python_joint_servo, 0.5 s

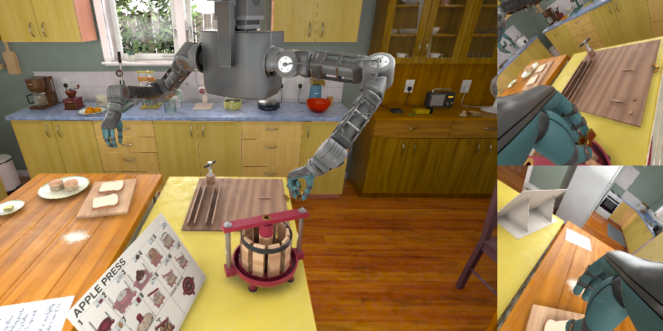R joints -33 48 28 128 61 -64 -8, 391 -398 1202, 1 1 -100, 94 34 1, 36, tips 15 22 124, 24 72 126, 6 72 125, -10 40 66. L joints 4 92 -38 106 124 -61 -107, 312 416 1130, 0 1 -100, 21 98 1, 11, tips 15 -32 125, 24 -58 125, 7 -58 125, -10 -44 56. Torso joints 738. Base. Camera 1208 697 1692, -79 -43 -44, -48 88 0
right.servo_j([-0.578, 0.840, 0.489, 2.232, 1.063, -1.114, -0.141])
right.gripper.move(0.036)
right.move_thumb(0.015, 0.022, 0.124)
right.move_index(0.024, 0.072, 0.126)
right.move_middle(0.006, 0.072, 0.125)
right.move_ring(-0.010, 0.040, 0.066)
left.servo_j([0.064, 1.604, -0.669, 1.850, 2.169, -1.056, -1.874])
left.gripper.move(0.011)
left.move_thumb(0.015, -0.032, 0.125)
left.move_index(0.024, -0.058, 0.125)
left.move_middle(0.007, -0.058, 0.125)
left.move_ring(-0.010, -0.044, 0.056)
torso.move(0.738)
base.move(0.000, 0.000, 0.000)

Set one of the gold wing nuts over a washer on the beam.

right.move_index(0.023, 0.073, 0.126)
left.servo_j([0.112, 1.525, -0.619, 1.728, 2.143, -1.127, -1.797])
left.gripper.move(0.000)
left.move_thumb(0.016, -0.045, 0.120)
left.move_index(0.023, -0.052, 0.123)
left.move_middle(0.006, -0.052, 0.123)
left.move_ring(-0.010, -0.043, 0.056)
